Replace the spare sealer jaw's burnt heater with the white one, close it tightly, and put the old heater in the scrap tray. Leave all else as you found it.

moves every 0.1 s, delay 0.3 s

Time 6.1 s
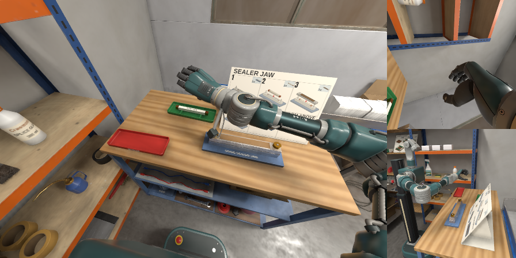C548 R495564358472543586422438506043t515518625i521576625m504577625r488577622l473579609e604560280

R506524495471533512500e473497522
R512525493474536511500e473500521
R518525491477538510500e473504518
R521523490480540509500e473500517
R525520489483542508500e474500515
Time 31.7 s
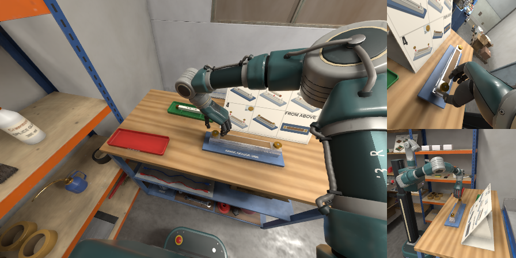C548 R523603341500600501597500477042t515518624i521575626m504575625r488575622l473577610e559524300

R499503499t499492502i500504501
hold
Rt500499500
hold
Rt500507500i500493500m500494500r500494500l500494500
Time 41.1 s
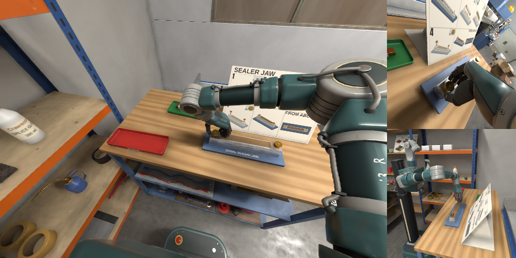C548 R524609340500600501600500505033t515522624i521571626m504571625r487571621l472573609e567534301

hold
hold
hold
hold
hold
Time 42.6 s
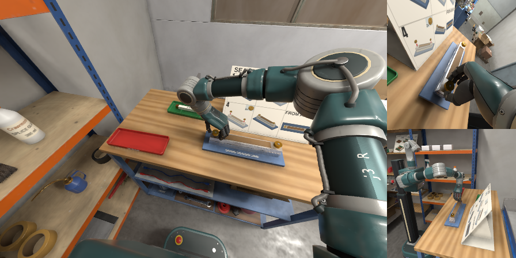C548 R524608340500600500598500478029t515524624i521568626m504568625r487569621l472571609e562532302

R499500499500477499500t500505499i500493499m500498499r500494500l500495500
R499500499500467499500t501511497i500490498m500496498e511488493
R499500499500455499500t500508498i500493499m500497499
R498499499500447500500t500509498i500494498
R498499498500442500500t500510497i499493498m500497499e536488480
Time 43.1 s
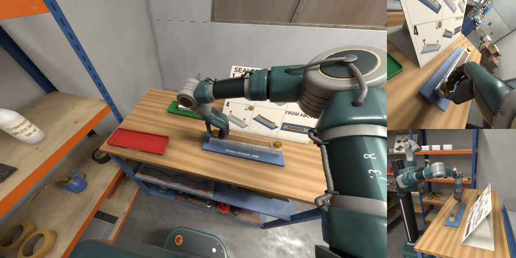C548 R523608341500600500600500499025t515527625i521567626m504566626r487563621l472565609e564530301

R498499498500441500500t501512496i499491497m500496498
R498499498500441500500t501514496i499490497e544495473
R498499498500441500500t501516495i500489497m501495498
R498499498500441500500e545503469
R498499498501443500500i500488496
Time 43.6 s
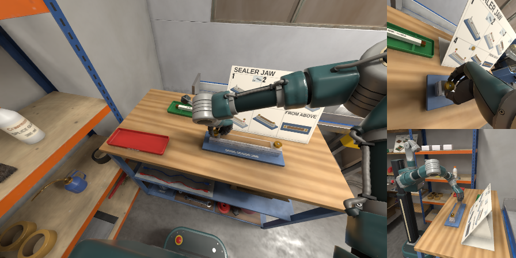C548 R523608340500600500563500578022t515528624i521566626m504565625r487560621l472561609e578524293

R498499498501452500500e525500477
R498500498500461500500e511491484
R497500498499467500500
R498499498499469500500
R498499498500471501500e510512496
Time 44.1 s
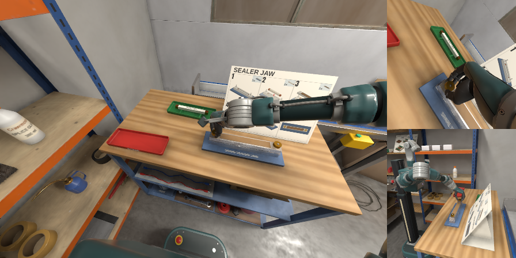C548 R523609340500600501471500596021t515529623i521566625m504565625r487560621l472561609e597525280

R498499498500472501500
R498499498500473500500
R497499498500472500500
R498499498500466500500t504517495i499490497
R498499498499460500500
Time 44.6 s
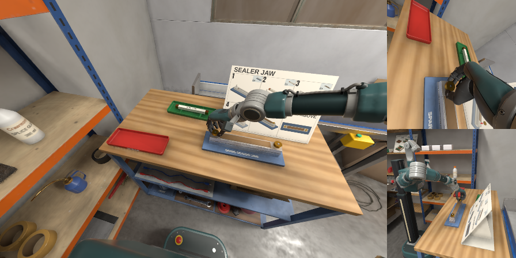C548 R524608340500600501426500568022t514528623i521565625m504565625r487560621l472561609e600525276

R498499499499455499500e491535519
R498499498499448499500
R498499498499443499500e468520533
R498499498499440500500
R498499499499440499500e455506533
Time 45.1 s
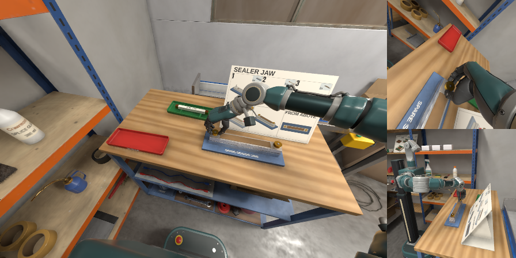C548 R524608340500600501401500513022t516528624i520565625m504564625r487560621l472561609e602544281

R499499499499440499500
R499498499500443498500t500517495m500497499e453501527
R499499498500451499500
R499498498500463498500e471497513
R499498499499480498500
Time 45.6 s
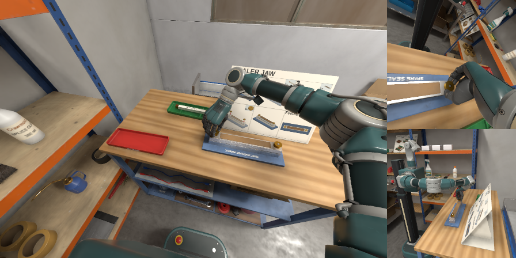C548 R524608340499600501436500423021t517528624i520565625m504563625r487560621l472561609e584550296

Rt498517495
hold
hold
R499499498500502499500t499515496i500490498
R499499498500505500500t500507498i500496499m500499499
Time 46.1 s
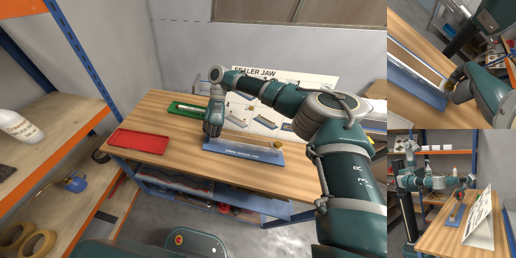C548 R524608340499600500484500401021t517528624i520565625m504563625r487560621l472561609e573550301

R499499498500512500500t501500500i500501500m500501500
R499499498500522500500t501499500r500501500l500501500
R499499498501536500500t501499500i500502500m500502500r500502500l500502500e526501488
R499500498501549500500t501499500i500503500m500503500r500503500l500503500
R500500498500556500500t500498500i500504500m500504500r500504500l500504500e544497473
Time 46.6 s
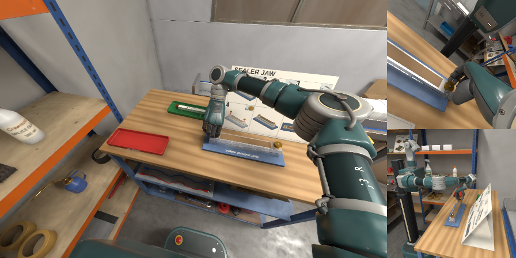C548 R524608340499600500476500403023t516526624i520566625m504564625r487560621l472561609e574550301

R499500498500557501500i500502500
R499499499500557501500e541492468
R498499499501557501500m500502500r500507500l500507500
R498499499501555501500t499500500l500507500e529481470
R498500498501551501500i500501500e520473474
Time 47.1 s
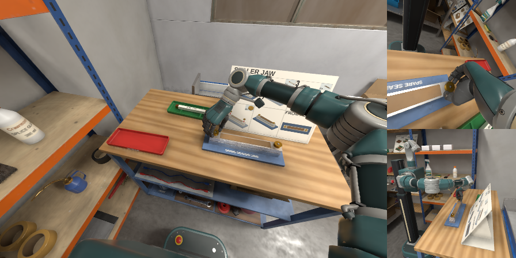C548 R524608340501600500414501450031t516523624i520570625m504568625r487564621l472566609e592549291

R498500499501544502500e509465481
R498500499501536501500
R498499499500531500500e490457494
R498499499500530500500
R498499499500529500500e482463499
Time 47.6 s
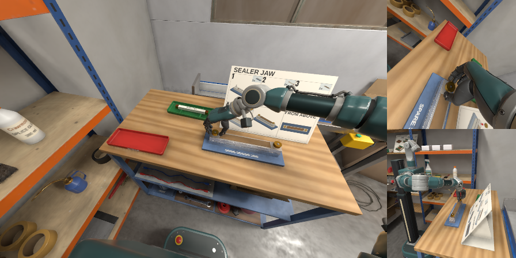C548 R523608340500600500407500536032t515523624i520570625m504570625r487571621l472573609e604538278

R499500498500527501500e491485500
R499500499500526501500e501506502
R499500500500526500500e508519504
R498500500500533500500e508532509
R499499501500544500500e498532517
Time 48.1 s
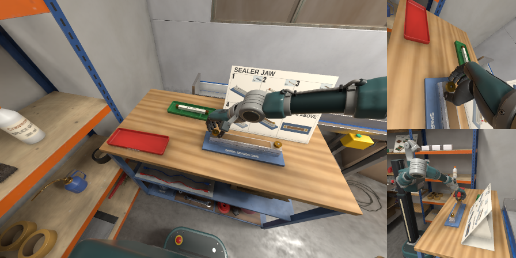C548 R523608340500600500436500577032t515523624i520571625m504570625r487571621l472573609e598520277

R499499501501553500500
R498499501501557500500
R498500500500557500500e459498532
R499500500500557500500
R499499500499557499500e452496528
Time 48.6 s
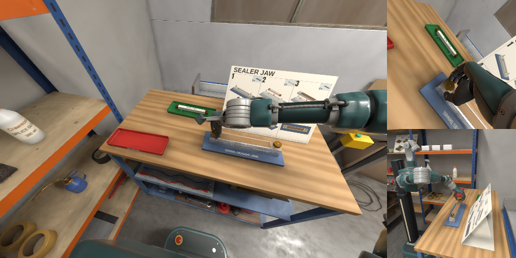C548 R523608340499600500497500600032t515523624i520571625m504570625r487571621l472573609e597532283

R499500499499557499500e455499524
R499499500499557500500
R499500499499557500500
R500500499499553500500e470507513
R499501499499544500500e473497508
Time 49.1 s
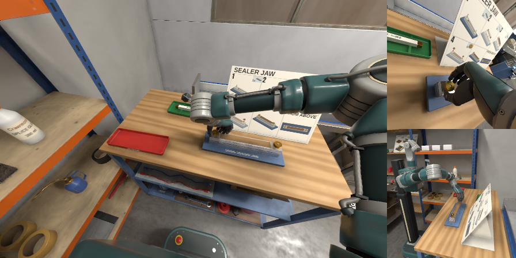C548 R523608341499600501581500558032t515523624i520571625m504570625r487571621l472573609e576531297

R499499499500530500500e482492503
R499499499500515500500
hold
hold
hold
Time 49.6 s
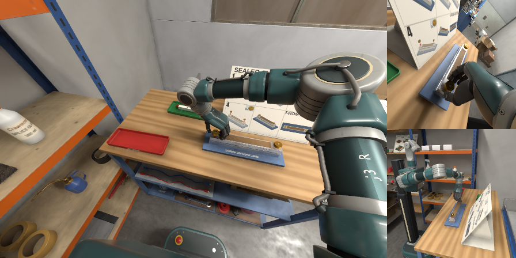C548 R524608340500600501598501481032t515523624i520571625m504570625r487571621l472573609e563533302

R499500499500499500500t500503500i501498500m500498500r500498500l500497500
R499500499500498500500t500505500i501496500m500496500r500496500l500495500
R499500499500496500500t500505500r500496500l500495500
R499499499500494500500t500504500i500496500m500496500r500496500l501495500
R499499499500491499500t500499500i500496500m500496500r500496500
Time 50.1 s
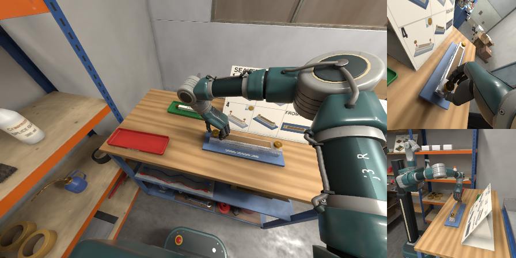C548 R524608340499600501597501477030t515524624i521570625m504569625r487570621l472572609e563532302

R499499499500487499500t500506498i499497499m500499500r500496500l500497500
R499500499500477500500t501514496i499494498m500499499
R498499500500467500500t501520494i499491497m500498499e512489493
R499499499500455500500t501518495
R499499499500447499500i500489497m501496499r500499500l500499500e526485485
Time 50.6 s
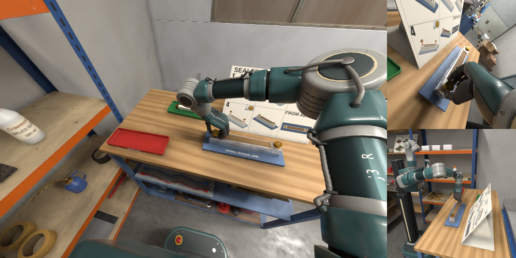C548 R524608340500600500600500493023t516528624i521567625m504565625r487564621l472565609e563531302

R499499499500442500500i500488497m501495498
R499499499500441500500r500499500e541491476
R499499499500441500500
R498499498501441500500e546500470
R498500498501441500500
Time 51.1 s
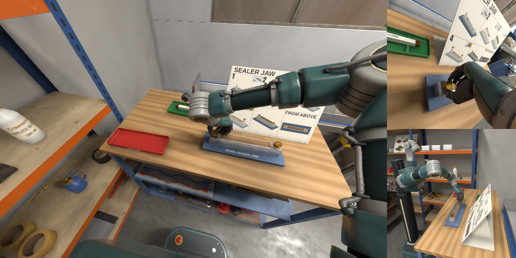C548 R524608340500600500571500571021t515530624i521567625m504565625r488562621l472564609e575525296

R498500498500442500500e538504470
R497500498500451500500e523497477
R497500498500461500500
R497500497500467500500e504491490
R497500498500468500500
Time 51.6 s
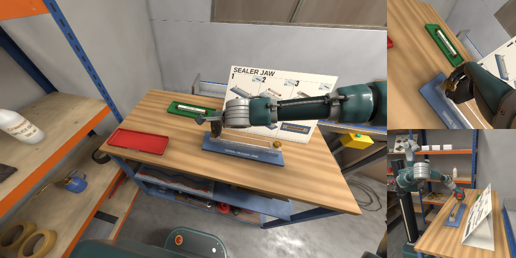C548 R523608340500600500471500596021t514530624i521567625m504565625r487562621l472564609e597525279

R497500498500470500500e508510497
R497500498500471500500t505517495e517532499
R497500498499471501500
R497500498499469500500
R497500498499464500500
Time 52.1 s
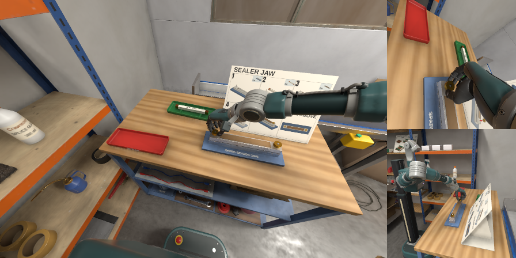C548 R524608340501600501429500570021t513530624i521566625m504565625r488562621l472564609e599523276

R497499497499458500500e497537514
R497500497498452500500
R497500497499446499500e476524528
R498499497499442499500
R498499497499440499500e459513535
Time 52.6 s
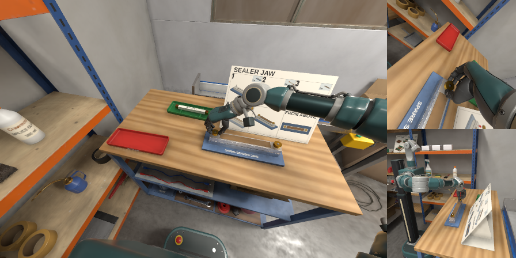C548 R524608340500600502401500516021t515529624i521566625m504565624r488562621l472564609e604542279

R498499498498440499500
R498499498498440499500e450504532
R498499498498445499500
R499499498499454498500e462498519
R499499497499468498500t501518494m500497499
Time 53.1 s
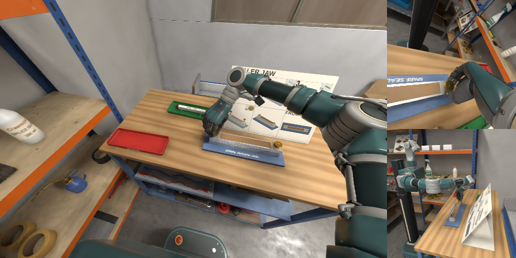C548 R524608340499600502432501426021t516529624i521566625m504564624r487562621l472564609e588550294

R499499497499484498500
R499499498499495499500
hold
hold
R499499497500502499500t501513496i500492498m500498499
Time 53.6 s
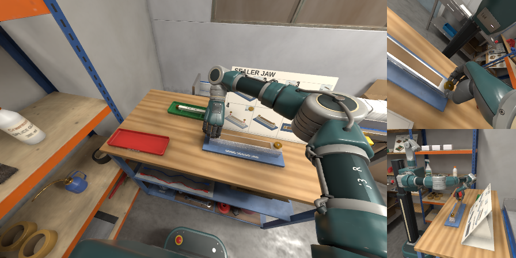C548 R524609340499600501484501401021t516529624i521566625m504564624r488562621l472564609e573551301

R499499497500505500500t500505499i500497499m500499500
R500499497499513500500t500499500i500501500m500501500r500501500l500501500
R499499498499523500500i500502500m500502500r500502500l500502500e513501494
R499499498500537500500t501499500i500503500m500502500r500503500l500503500
R499499497500549500500t502499500i500503500m500503500r500503500l500503500e537499480
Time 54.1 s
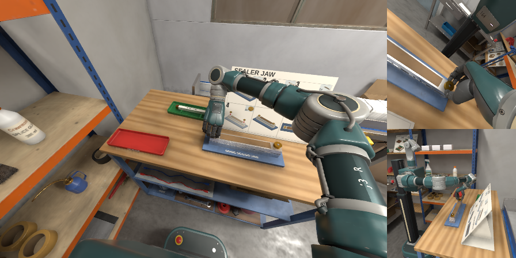C548 R524609340499600501479501402022t515528624i521566625m504564625r488562621l472564609e574551301

R500500496499556501500t502498500i500503500m500503500r500503500l500503500
R499499497499557501500i500501500e543498471
R498499498500557501500t500498500m500502500r500505500l500504500
R497499498500557501500t499498500r500505500l500505500e536485467
R497500498500555501500m500502501
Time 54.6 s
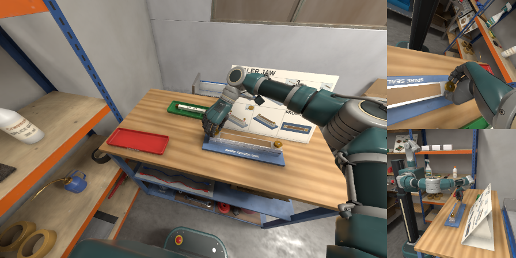C548 R524608340500600501419500441029t516525624i521570625m504568625r487566621l472568609e588549294

R497499498500552501500
R497498498500545502500e509468482
R497499498500537502500e499461489
R498499499500531501500
R498500499500529500500
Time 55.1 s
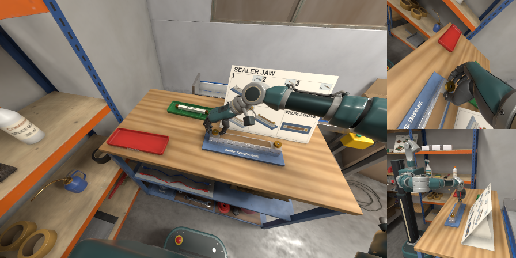C548 R524608340501600500405501530032t516523624i521570625m504571625r487571621l472573609e603542280

R498500499500528500500e485467499
R498500498500528500500e492485500
R498500499500527500500e502507502
R499499500500528500500e507520504
R499499501500534500500
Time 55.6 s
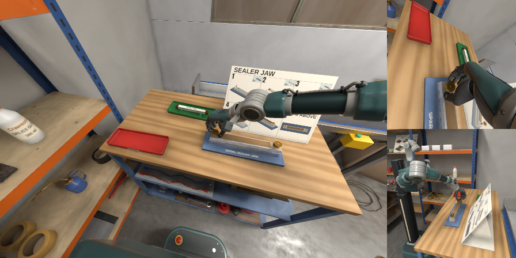C548 R523608340500600500433500574032t516523624i521570625m504571625r487571621l472573609e599523277

R499499500501543500500
R498499500501549500500
R498500500500554500500
R499500501500556500500e458499532
R499500501500557500500
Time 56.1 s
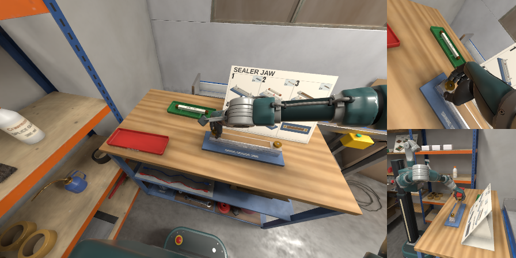C548 R523608340500600500487500599032t516523624i521570625m504571625r487571621l472573609e598527280

R499500500500557500500e454501528
R499500499499557500500
R499499499499557500500
R499500499499557500500e466514518
R499500499499553500500
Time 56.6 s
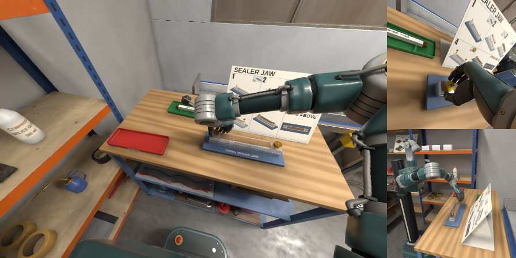C548 R523608341499600501580500559032t516523624i521570625m504571625r487571621l472573609e576529296

R499500499499545500500e475503509
R499500499499532500500
R499499499500517500500e490497502
hold
hold
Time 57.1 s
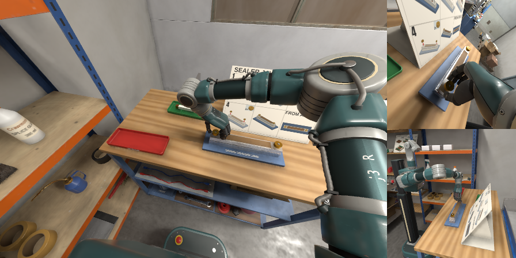C548 R524608340500600501599501485032t516523624i521570625m504571625r487571621l472573609e565533301

R499500500500498500500t499502500i500499500m500497500r500498500l500497500
R499500500500497500500t499505500i500496500m500495500r500496500l500495500
R499500499500496500500t500505500m500495500r500496500l501495500
R499499499500495499500t500505500i500496500m500495500r500496500l501495500
R499499499500491499500t501500500i499500500m500499500r500494500l500495500
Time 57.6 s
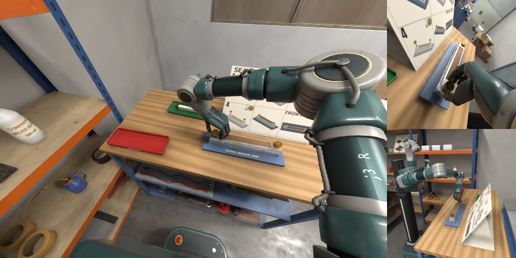C548 R524608340499600501597501477031t515524624i521570625m504569626r487570621l472572609e563532302

R499499499500486500500t501507498i500497499m500499499
R499500499500477500500t501515496i500493498m500497498
R499500499500467500500t501519494i500489497m500496498
R499499499500455499500e519486489
R499499499500447500500i499488497m501495499r500499500l500499500
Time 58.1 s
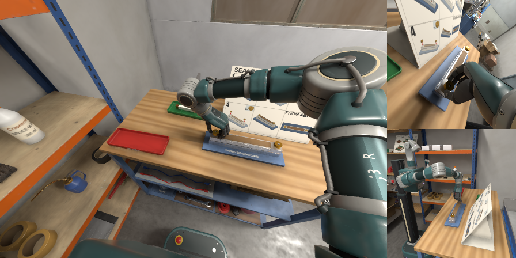C548 R524608340500600500600501494023t516528624i521568625m504565625r487562621l472564609e564531301

R499499499500442500500e534487480
R499499499500441500500m501494498
R498499498500441499500e543496474
R498500498500441500500
R498500498500441500500e544505469
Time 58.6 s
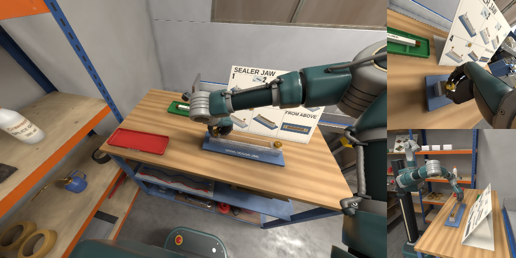C548 R524608340500600500570500571021t515530624i521567625m504565625r487561621l472563609e575525295

R498500498500443500500
R497500498500451500500e523496477
R497500497500460501500e511491484
R497500497500465500500
R497500497500468500500
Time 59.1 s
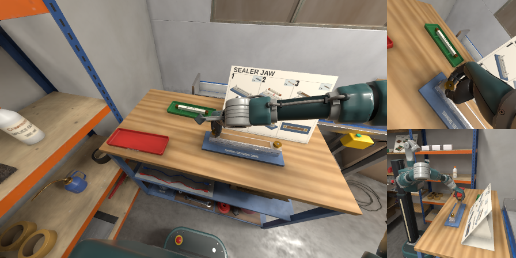C548 R523608340501600500478500598021t515530624i521567625m504565625r487561621l472563609e595525281

R497500498500470500500e510514497
R497500498499471500500
R498500498499471500500
R497500498499469500500
R498500498499463500500
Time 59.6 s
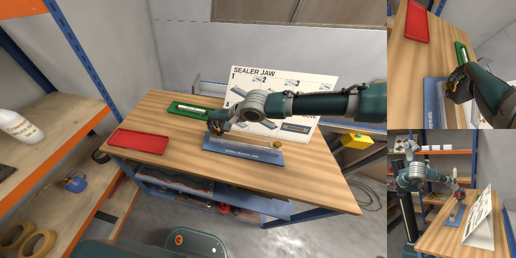C548 R524608340501600501428499570021t513530624i520567625m504565625r487561621l472563609e600524276

R498500498499458500500
R498500498499452500500
R498500498499446500500e475524529
R498500498499442499500t505517495m500495498
R498499499499440499500e456510537
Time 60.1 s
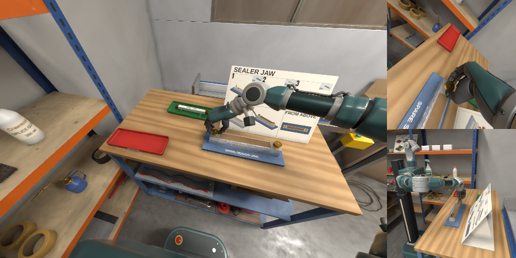C548 R524608340500600501401500515021t513529624i521566625m504565625r487561621l472563609e603542279

R498499499499440499500
R499499499499440499500e450501531
R499499498500446498500
R499499498500455498500
R499499498499470498500
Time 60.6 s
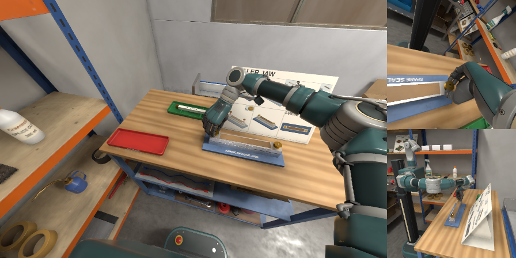C548 R524608340499600501434500425021t515529624i521566625m504564625r487561621l472563609e587550294

hold
Rt501518494m500497499
R500499498500500499500
hold
R499499499500500500500
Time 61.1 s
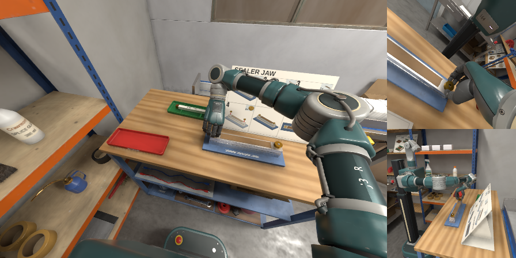C548 R524608340499600500483500401021t516529624i521566625m504564624r487561621l472563609e573550301

hold
hold
hold
R499500499500500500500
hold
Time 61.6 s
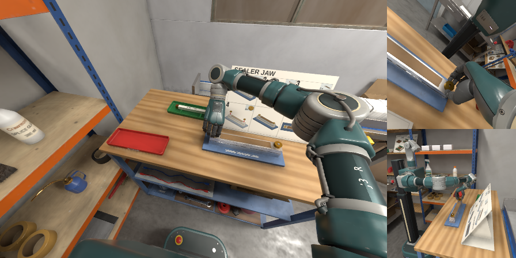C548 R524608340498600500484500401021t515529624i521566625m504564625r487561621l472563609e573550301

hold
R499499499
Rt502516495i500490497m500497499
R499499498500502499500t501507499i500496499m500498500
R499499498500504498500t500499500i499500500m500501500
R499499498500510498500t500499500i500501500r500501500l500501500
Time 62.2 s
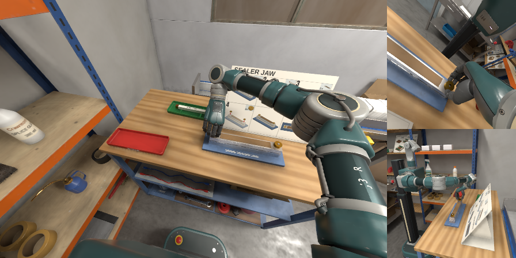C548 R524608340498600500484500401021t515529624i521566625m504564625r487561621l472563609e573550301

R499499498500518499500t500499500i500502500m500502500r500502500l500502500
R499500498501532500500t500499500i500503500m500503500r500503500l500503500e523503490
R499500498501545500500t500498500i500504500m500504500r500504500l500504500e533501484
R499500498500554501500t501498499i500502500
R499500498500557501500e544499471
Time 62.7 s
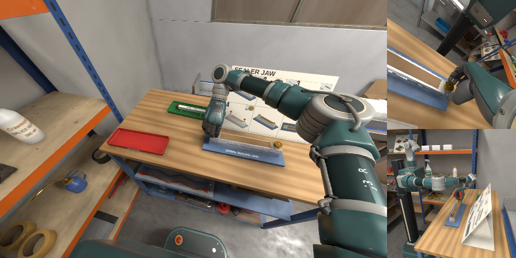C548 R524607340500600500466500406025t514526624i521568625m504566625r487562621l472564609e576551300

R498499498500557501500r500501500l500501500
R498499499501557501500e538487467
R498499499501556501500t500500501m500501500r500505500l500504500
R498499499501554501500t500499501l500505500e523473472
R497499498501548502500e512465479
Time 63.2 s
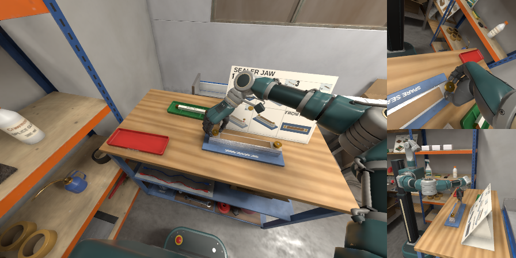C548 R524608340501600500402501481031t515524623i521571625m504569625r487566621l472568609e598549286

R497499499501539501500r500502500
R498499499501532501500
R498500499500530500500m500501500e488462496
R499500499500530500500e488469498
R498499499500529500500e494488500
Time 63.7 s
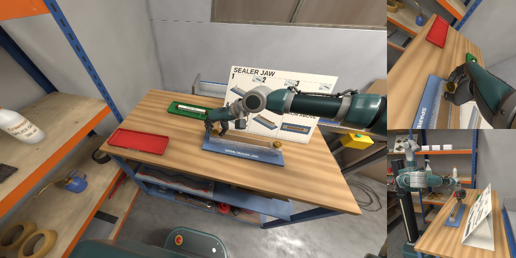C548 R523608340500600500414500550032t515523624i521571625m504570625r487571621l472573609e604536277

R498500499500529500500e503511503
R499500500500530500500e505522506
R499500500501537500500
R499499500501545500500
R498498501501551500500
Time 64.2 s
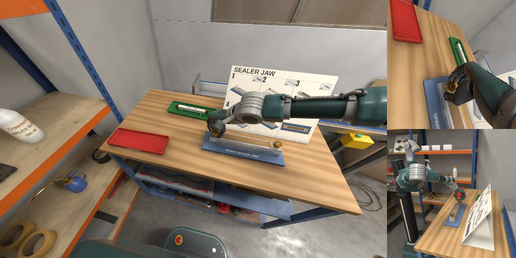C548 R523608340500600500449500586033t515523624i521571625m504571625r487571621l472573609e601526277

R498499501500555500500e465496530
R499500501500556500500
R499500500500557500500e455498530
R499500500500557500500
R499499500500557500500
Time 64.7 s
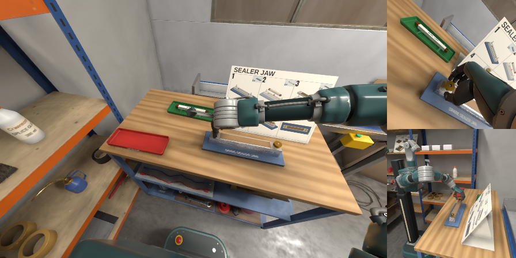C548 R523608340499600501528500596033t515523624i521571625m504571625r487571621l472573609e593530286

R499500499499557500500e462511521
R499500499498557500500e465510517
R499500499499552500500e470501511
R499500499499543500500e473494507
R499499499500529500500e480490503
